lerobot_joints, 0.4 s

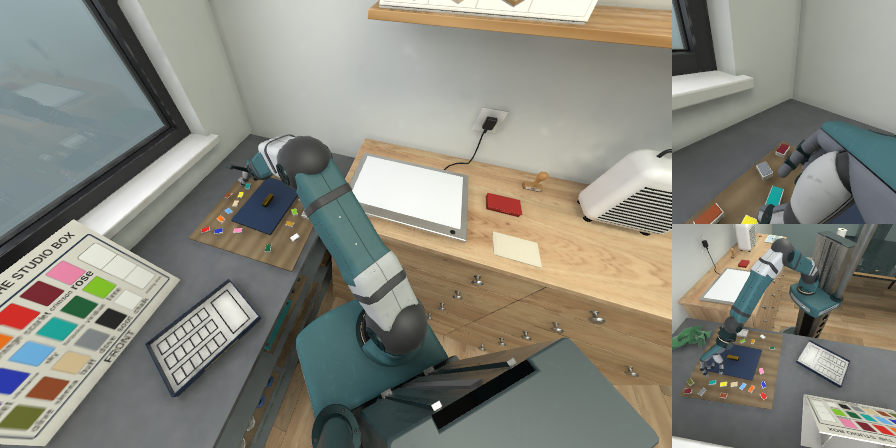R joints -16 49 82 -1 51, 771 235 84, 24 55 -80, 92 -39 0, 22, tips 15 21 124, 15 73 125, 6 43 75. Torso joints 567. Base. Camera 8 146 710, 54 -22 -81, -37 -93 0
{"j1.pos": -15.5, "j2.pos": 49.2, "j3.pos": 81.6, "j4.pos": -1.2, "j5.pos": 51.3, "grip.pos": 23, "thumb_x.pos": 15.1, "thumb_y.pos": 21.0, "thumb_z.pos": 124.2, "index_x.pos": 15.3, "index_y.pos": 72.7, "index_z.pos": 125.2, "middle_x.pos": 6.2, "middle_y.pos": 43.3, "middle_z.pos": 74.5, "t1.pos": 567.5, "forward.pos": 0.0, "left.pos": 0.0, "turn_left.pos": 0.0}

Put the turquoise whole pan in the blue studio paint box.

{"j1.pos": -15.3, "j2.pos": 54.0, "j3.pos": 75.4, "j4.pos": 1.9, "j5.pos": 48.2, "grip.pos": 26, "thumb_x.pos": 15.2, "thumb_y.pos": 19.0, "thumb_z.pos": 124.2, "index_x.pos": 15.3, "index_y.pos": 74.7, "index_z.pos": 125.2, "middle_x.pos": 6.2, "middle_y.pos": 43.4, "middle_z.pos": 74.7, "t1.pos": 567.7, "forward.pos": 0.0, "left.pos": 0.0, "turn_left.pos": 0.0}
